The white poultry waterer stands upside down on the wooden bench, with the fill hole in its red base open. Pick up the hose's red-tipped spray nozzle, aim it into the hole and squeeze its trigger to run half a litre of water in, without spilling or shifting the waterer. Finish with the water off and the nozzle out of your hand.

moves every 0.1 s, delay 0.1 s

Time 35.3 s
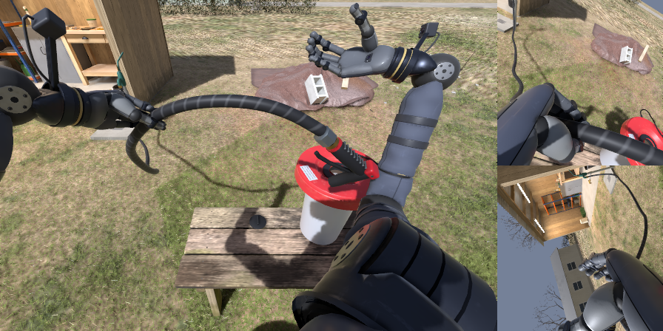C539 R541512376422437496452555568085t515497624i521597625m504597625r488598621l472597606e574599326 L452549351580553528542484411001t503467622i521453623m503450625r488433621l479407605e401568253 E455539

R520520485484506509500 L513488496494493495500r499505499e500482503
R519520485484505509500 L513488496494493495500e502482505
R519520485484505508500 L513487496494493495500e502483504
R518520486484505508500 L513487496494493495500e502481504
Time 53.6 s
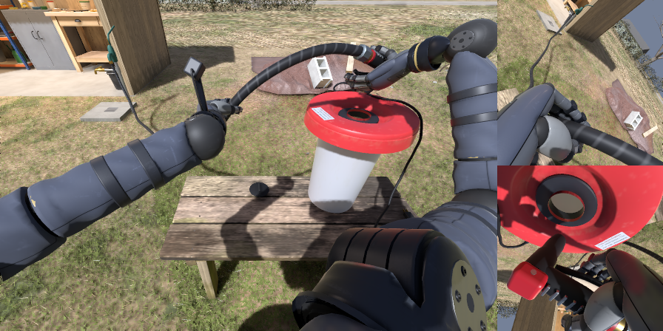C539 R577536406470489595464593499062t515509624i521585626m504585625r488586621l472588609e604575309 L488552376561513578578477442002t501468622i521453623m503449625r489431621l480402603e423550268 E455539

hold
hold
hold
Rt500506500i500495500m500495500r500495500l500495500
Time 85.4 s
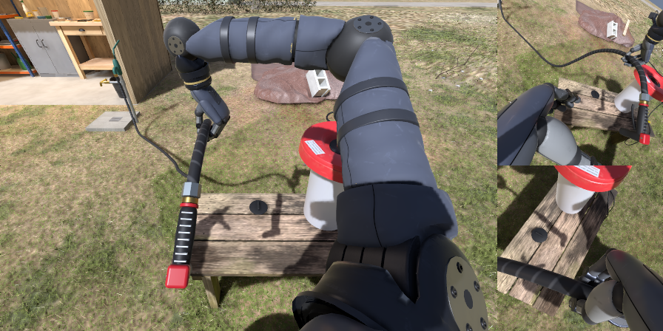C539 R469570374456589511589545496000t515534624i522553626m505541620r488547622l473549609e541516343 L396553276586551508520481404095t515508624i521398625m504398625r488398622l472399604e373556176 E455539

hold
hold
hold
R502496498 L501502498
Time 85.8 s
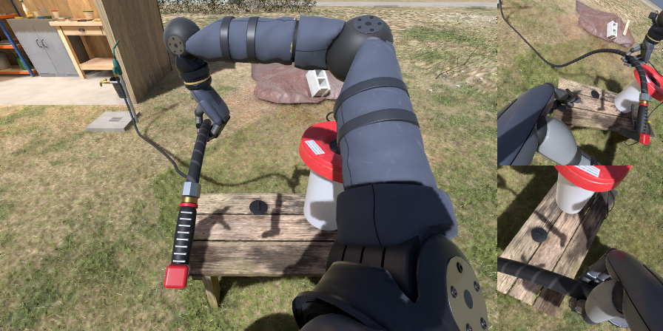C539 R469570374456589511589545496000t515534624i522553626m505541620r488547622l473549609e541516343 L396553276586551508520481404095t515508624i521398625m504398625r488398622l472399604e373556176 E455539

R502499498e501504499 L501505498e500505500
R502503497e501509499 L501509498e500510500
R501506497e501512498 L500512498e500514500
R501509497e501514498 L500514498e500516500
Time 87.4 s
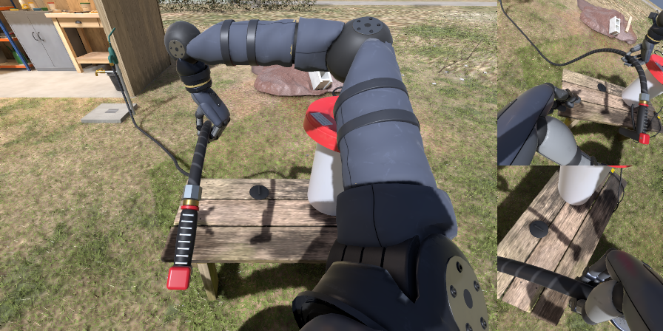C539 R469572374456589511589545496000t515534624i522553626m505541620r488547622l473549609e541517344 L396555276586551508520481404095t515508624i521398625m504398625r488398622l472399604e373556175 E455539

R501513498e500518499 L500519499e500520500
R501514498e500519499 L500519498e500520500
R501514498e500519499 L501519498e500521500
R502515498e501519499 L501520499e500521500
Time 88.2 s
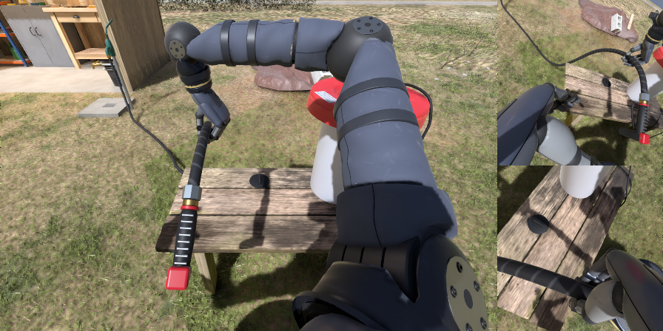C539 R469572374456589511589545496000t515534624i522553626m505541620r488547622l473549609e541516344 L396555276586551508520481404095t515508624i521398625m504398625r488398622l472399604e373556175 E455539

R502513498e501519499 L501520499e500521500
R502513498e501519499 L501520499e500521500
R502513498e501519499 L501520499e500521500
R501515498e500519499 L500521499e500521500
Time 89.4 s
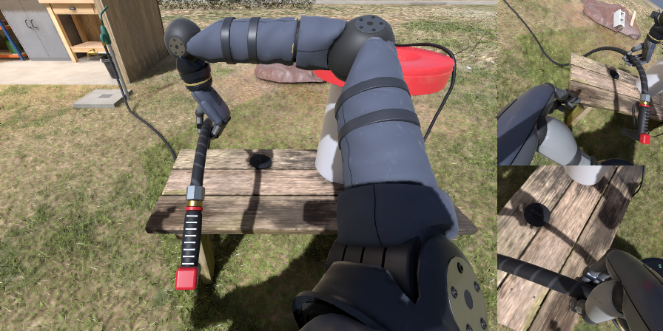C539 R469570374455589512589545496000t514534624i522552626m505541620r488547622l472550609e542516344 L396555276586551508520481404095t515508624i521398625m504398625r488398622l472399604e373556175 E455539

R500518499e499520500 L500520500e500520500
R501518499e499520500 L500520500e500520500
R501519499e499521500 L500520499e500520500
R501520499e499521500 L500521499e500522500
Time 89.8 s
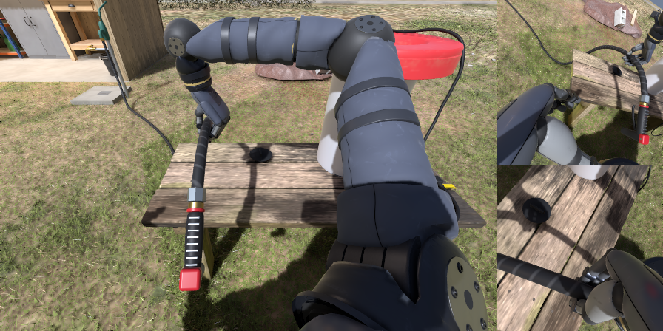C538 R469570374455589513589545496000t514534624i521552626m505541620r488547622l471552610e542516344 L396555276585551508520481404095t515508624i521398625m504398625r488398622l472399604e373556176 E455539

R500520500e499521500 L500521500e500521500
R500519500e499521500 L501520500e500520500
R501518500e498521500 L500517500e500520501
R501515500e498520500 L500514500e500519502
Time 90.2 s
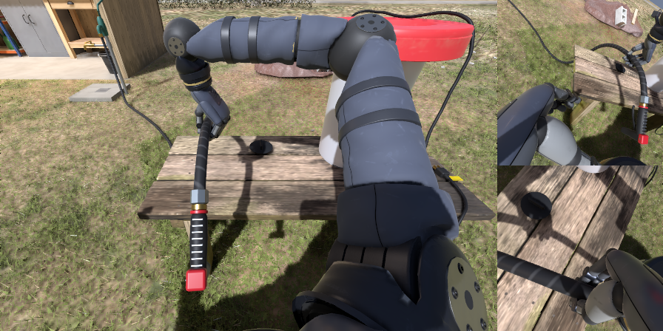C538 R469570374455588514589546497000t514535624i521551626m505541620r488547622l471553610e542516344 L396554276585551508520481404095t515508624i521398625m504398625r488398622l472399604e373556176 E455539

R500512500e498516500 L500511500e500514501
R500509501e497511501 L500508500e500509500
R500506500e497507502 L500505500e500505500
Re497504502
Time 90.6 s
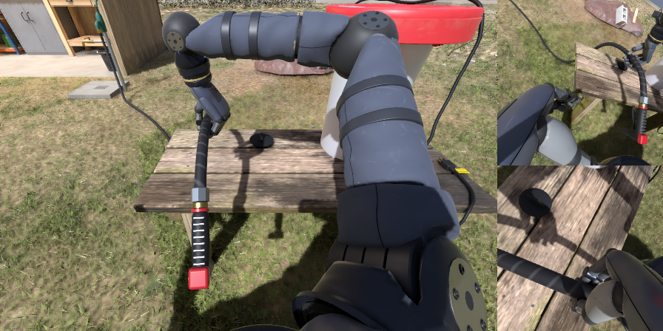C538 R469567374455588515589546496000t514535624i521551625m505541620r488547622l470554611e542515343 L396552276585551508520481404095t515508624i521398625m504398625r488398622l472399604e372555176 E455539

hold
R500502501
hold
hold
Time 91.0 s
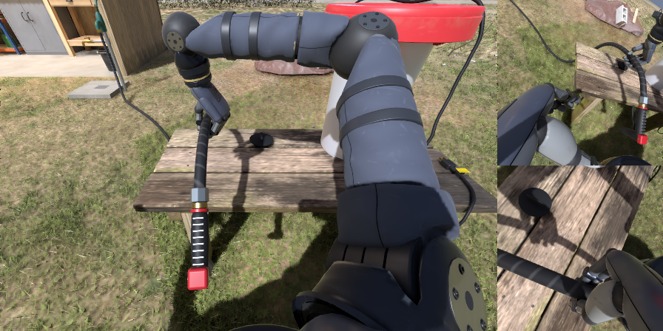C538 R469567374455588515589546496000t514535624i521551625m505541620r488547622l470554611e542515343 L396552276585551508520481404095t515508624i521398625m504398625r488398622l472399604e372556176 E455539

hold
R500506502497499499500
R500510504
R499515506498499500500
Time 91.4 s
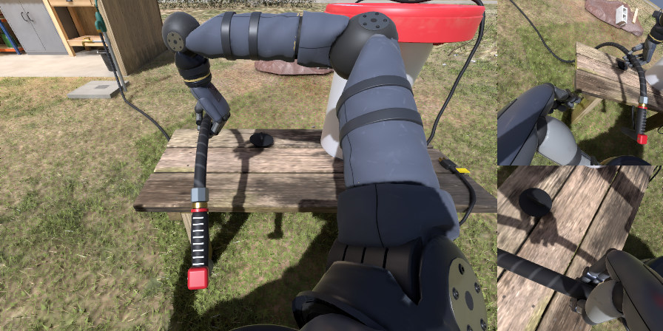C538 R469568374455588516589546497000t514535624i521551625m505541620r488547622l470554611e542515344 L396552276585551508520481404095t515508624i521398625m504398625r488398622l472399604e372556176 E455539

R499519509500499500500
R500523511501500500500
R500525512501500500500
R500525513502499500500
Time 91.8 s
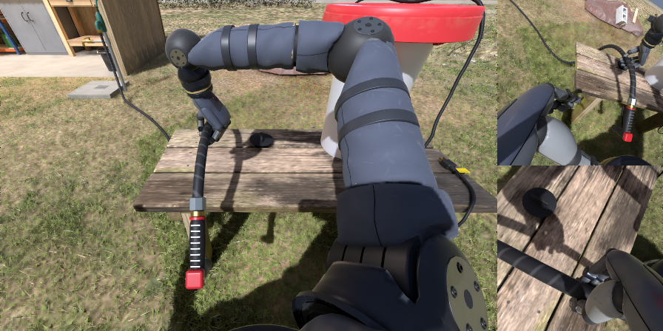C538 R469575377456587520589546497000t514535624i521550625m505541620r488547622l470553610e542517345 L396552276585551508520481404095t515508624i521398625m504398625r488398622l472399604e372556176 E455539

R499524513502499500500
R499522512502499500500i497474486
R500520512503499500500
R500518512503498499500e497510505
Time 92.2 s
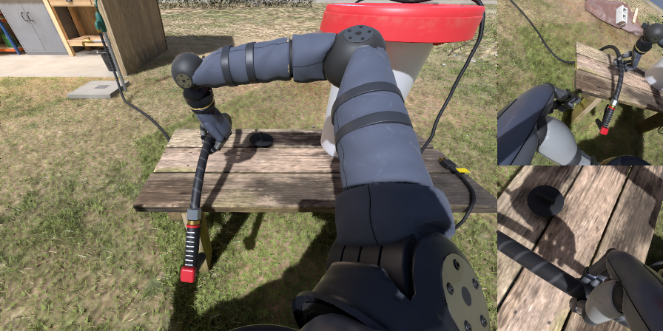C538 R469584382456586527589546498000t514534624i521549625m505541620r488547622l470553610e541520346 L396552276585551508520481404095t515508624i521398625m504398625r488398622l472399604e372556176 E455539

R500516511502498499500i497474486
R500516511502498499500
R500514511502498499500
R499514511502499499500
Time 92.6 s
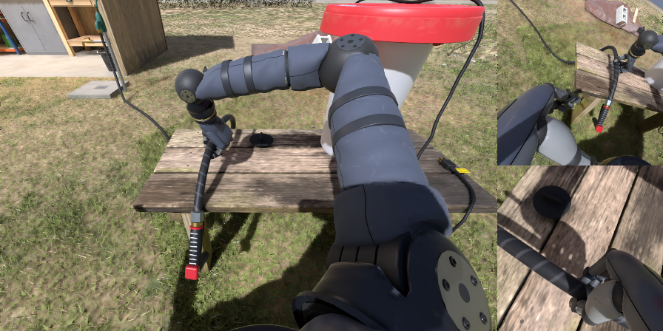C538 R469590387457584533589546501000t514534624i521549625m505541620r488547622l470551610e540523347 L396553276585551508520481404095t515508624i521398625m504398625r488398622l472399604e372556176 E455539

R499513511502499499500
R499511509502498499500
R500509508
hold
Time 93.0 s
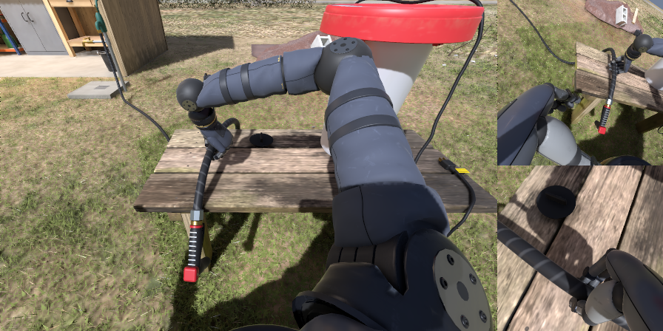C538 R469594390458583537589545501000t514534624i521550625m505541620r488547622l473548609e538524348 L396553276585551508520481404095t515508624i521398625m504398625r488398622l472399604e372556176 E455539

R499505505
hold
hold
R499506505t507543477i497477488m500500499r499503500l499502501
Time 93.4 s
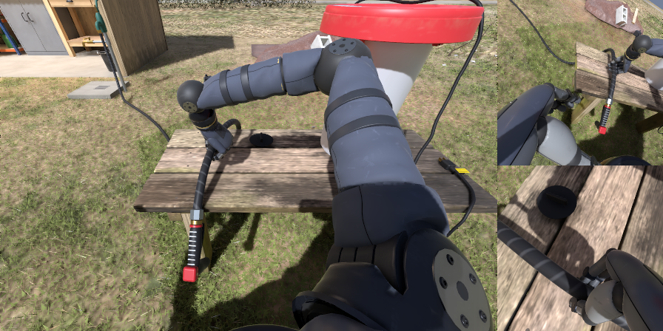C538 R469595390458583537589545501000t514534624i521551625m505541620r488547622l473548609e538524348 L396553276585551508520481404095t515508624i521398625m504398625r488398622l472399604e372556176 E455539

Rt503521492i499496497m500515503r499512501l497513502
Rt501491500i500519501m499528506r498531502l498526502
Rt500480501i500528501m500531505r499528500l500527500
R499504503500498500500t500474503i500527500m499519502r501518498
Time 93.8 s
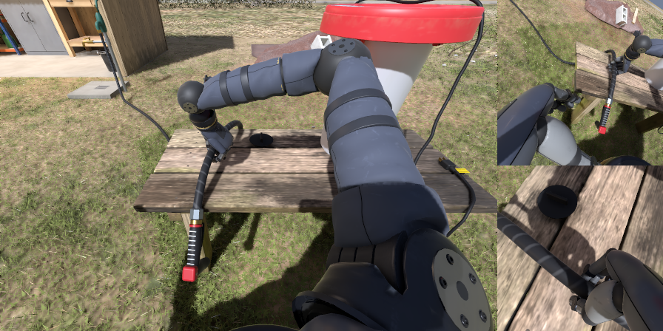C538 R469595390458583537589545502002t515538622i521555625m505555624r486561623l470560611e538524348 L396553276585551508520481404095t515508624i521398625m504398625r488398622l472399604e372556176 E455539

Rt500484501i500520498m499513500r502507498l501510499
R499500502t500495500i500512498l501506499
hold
hold
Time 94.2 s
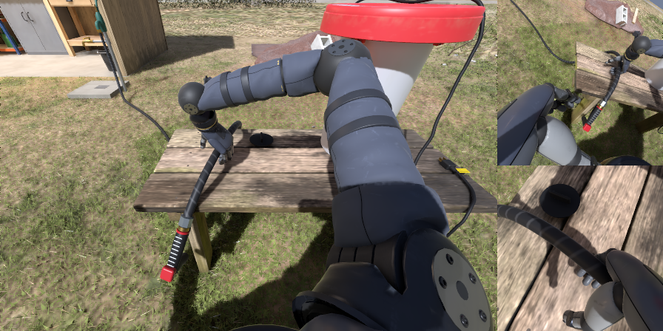C538 R469596391457582537589545503053t515514625i521585624m504578626r488579621l472580610e538524348 L396553276585551508520481404095t515508624i521398625m504398625r488398622l472399604e372556176 E455539

R500501501i500499500
Ri500496501
Ri500495501
Ri500494501
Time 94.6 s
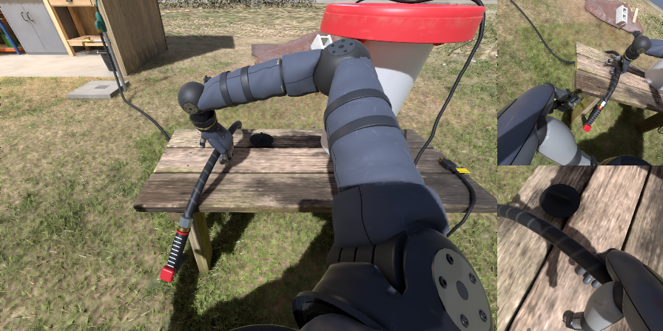C538 R469596391457582537589545503054t515514624i521587624m504579626r488580621l472582609e538524348 L396553276585551508520481404095t515508624i521398625m504398625r488398622l472399604e372556176 E455539

Ri500495501
R500501501i500496500
R501499500t500491500i500507500m500509500r500509500l500509500
R503495499i500509500
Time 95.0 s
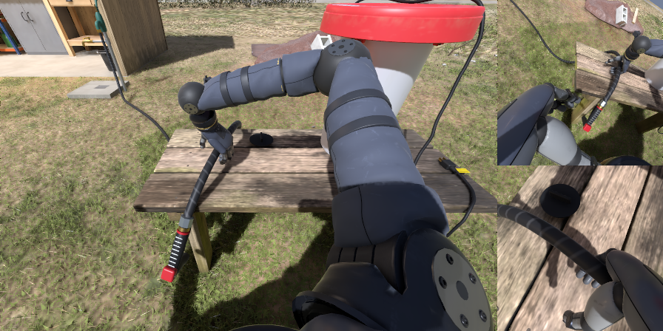C538 R469596391457582536589545503051t515514624i521581625m504579626r488580621l472582609e538524348 L396553276585551508520481404095t515508624i521398625m504398625r488398622l472399604e372556176 E455539

R506490496i500509500
R509484494i500505500
R511478492i500502500
R512472490i500499500
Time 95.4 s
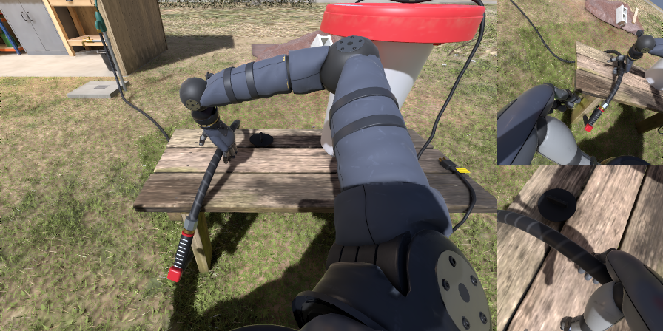C538 R471592389457582536589545503069t515505625i521591625m504588626r488588621l472590609e542523347 L396553276586551508520481404095t515508624i521398625m504398625r488398622l472399604e372556176 E455539

R512468490t500492500i500506500m500509500r500509500l501509496e516492494
R511464491i500506500l501510495e514492494
R510461491i500504500l500510495e512490493
R509458492l500507497e509488492
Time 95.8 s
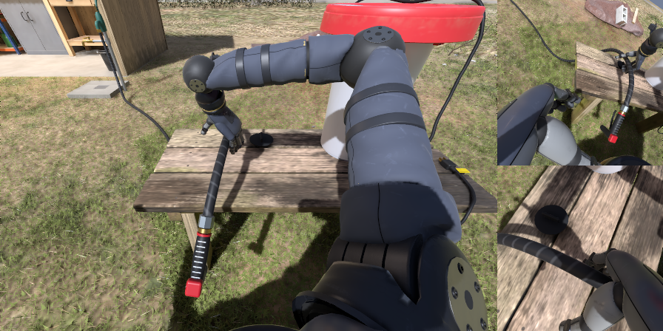C538 R476579385456582536589545504082t515499625i521596625m504595626r488595622l473596607e549519344 L396553276586551508520481404095t515508624i521398625m504398625r488398622l472399604e372556176 E455539

R508459493t500499500l499504498e507488492
R507459494l499500500e505488492
R506466494m501498499l500497502
R504477496r500496500
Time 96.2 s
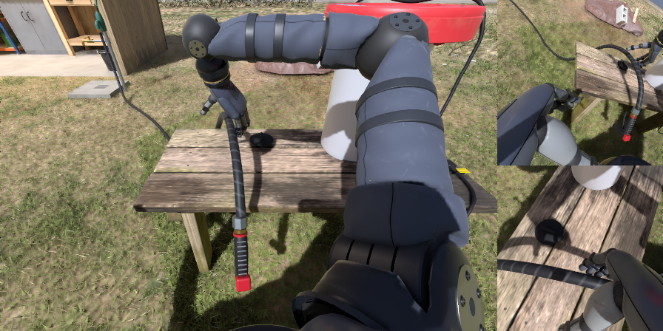C538 R480562382456582536589546504086t515497624i521597625m504598626r487600621l472601604e552514341 L396553276586551508520481404095t515508624i521398625m504398625r488398622l472399604e372556176 E455539

R502489498r500499500
R501495499
hold
hold
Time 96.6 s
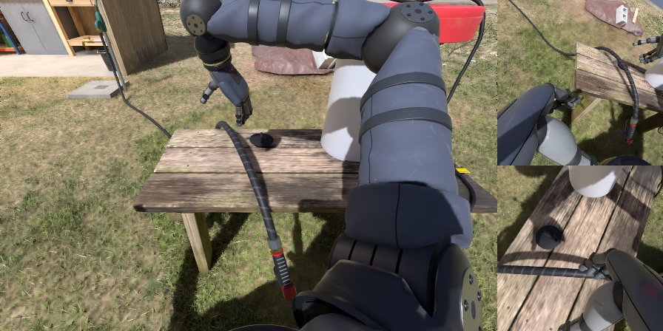C538 R481556381457583536589545504085t515496624i521597625m504596625r487597621l473597606e553512340 L396553276585551508520481404095t515508624i521398625m504398625r488398622l472399604e372556176 E455539

R500501500
hold
hold
R499501501
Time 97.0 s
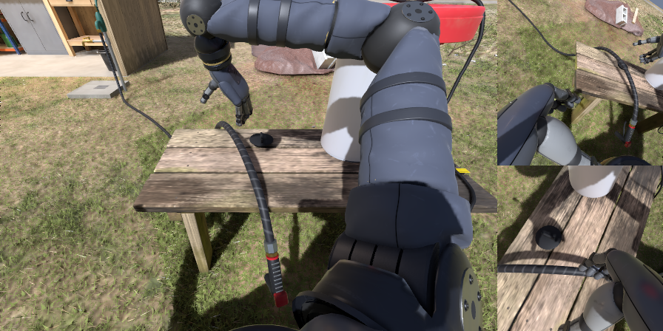C538 R481556381457583536589545504085t515496624i521597625m504596625r487597621l473597606e553512339 L396553276585551508520481404095t515508624i521398625m504398625r488398622l472399604e372556176 E455539

R499502502
hold
hold
hold
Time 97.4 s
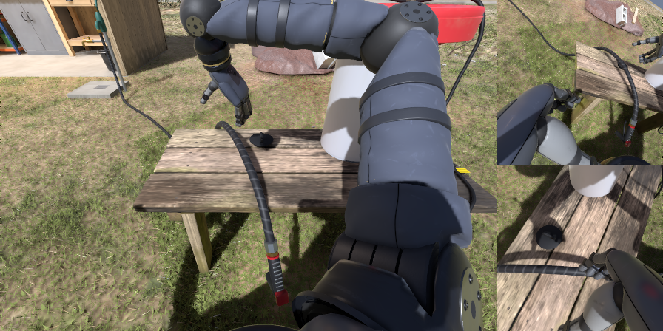C538 R480556381457583536589545504085t515496624i521597625m504596625r487597621l473597606e553512340 L396553276585551508520481404095t515508624i521398625m504398625r488398622l472399604e372556176 E455539

hold
hold
hold
hold
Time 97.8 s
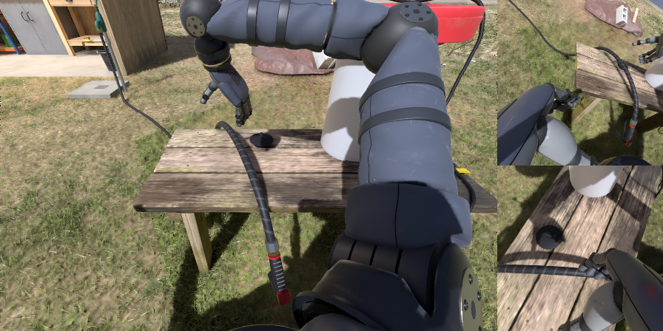C538 R480556381457583536589545504085t515496624i521597625m504596625r487597621l473597606e553512340 L396553276585551508520481404095t515508624i521398625m504398625r488398622l472399604e372556176 E455539

hold
hold
hold
hold
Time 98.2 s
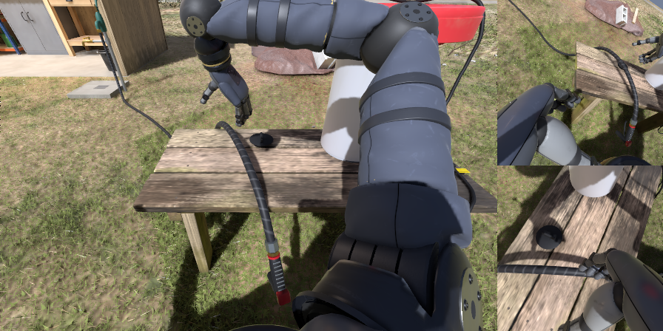C538 R481556381457583536589545504085t515496624i521597625m504596625r487597621l473597606e553512340 L396553276585551508520481404095t515508624i521398625m504398625r488398622l472399604e372556176 E455539

hold
hold
hold
hold
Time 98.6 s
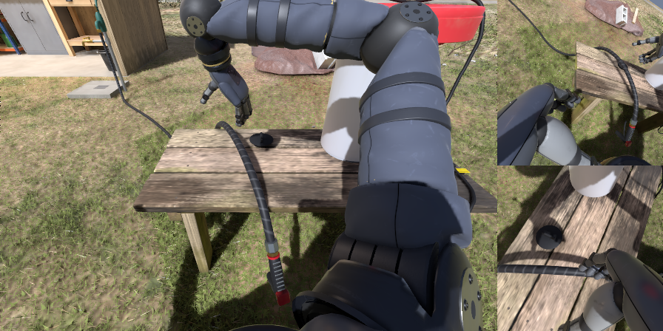C538 R481556381457583536589545504085t515496624i521597625m504596625r487597621l473597606e553512340 L396553276585551508520481404095t515508624i521398625m504398625r488398622l472399604e372556176 E455539

hold
hold
hold
hold
